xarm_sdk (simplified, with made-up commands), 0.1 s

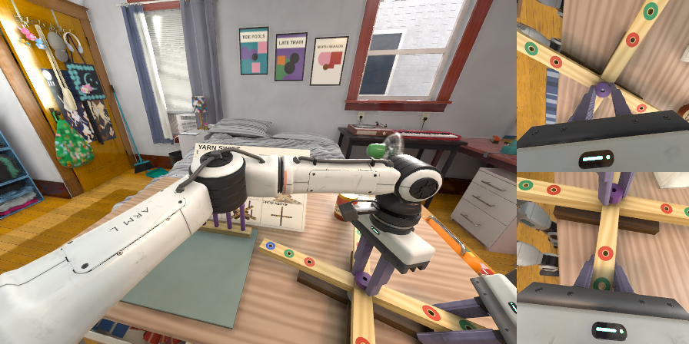R 467 -205 21, 3 57 -82, 100 -6 0, 35. L 475 -80 89, 0 0 -100, 82 58 0, 34. Base. Camera 154 38 475, 82 37 -43, 41 -91 0
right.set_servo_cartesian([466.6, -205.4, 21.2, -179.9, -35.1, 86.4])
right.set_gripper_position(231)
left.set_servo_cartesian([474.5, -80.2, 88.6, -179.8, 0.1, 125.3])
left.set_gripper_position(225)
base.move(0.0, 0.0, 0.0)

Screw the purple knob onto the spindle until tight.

right.set_servo_cartesian([466.7, -205.8, 21.3, -179.8, -35.1, 86.2])
right.set_gripper_position(154)
left.set_servo_cartesian([474.2, -79.2, 87.6, -179.8, 0.1, 98.9])
left.set_gripper_position(189)
